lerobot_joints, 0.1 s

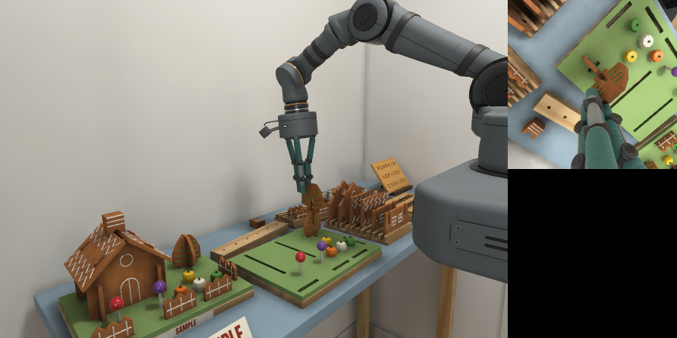R joints 66 -68 51 71 -21 76 71, 553 -123 151, -11 1 -99, -99 0 11, 9. Torso joints 855. Base. Camera -9 572 381, 72 -66 -19, -68 -73 -4
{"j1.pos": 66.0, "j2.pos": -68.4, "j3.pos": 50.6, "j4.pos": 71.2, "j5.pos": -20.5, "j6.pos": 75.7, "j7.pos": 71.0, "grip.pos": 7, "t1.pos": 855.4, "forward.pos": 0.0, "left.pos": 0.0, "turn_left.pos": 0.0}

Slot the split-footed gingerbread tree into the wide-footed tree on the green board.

{"j1.pos": 66.6, "j2.pos": -69.0, "j3.pos": 52.9, "j4.pos": 71.5, "j5.pos": -19.5, "j6.pos": 72.5, "j7.pos": 72.1, "grip.pos": 6, "t1.pos": 855.4, "forward.pos": 0.0, "left.pos": 0.0, "turn_left.pos": 0.0}
